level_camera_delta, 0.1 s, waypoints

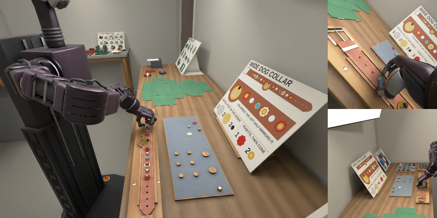R -88 432 636, 0 100 0, 97 0 25, 9, tips 14 23 90, 15 52 91, 5 38 54, -8 35 48, -18 35 44. Camera 1339, -2 48 88, 100 4 0

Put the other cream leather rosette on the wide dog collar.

R510488497500500500504t500498500i499505500m500500505r500498504l501499502
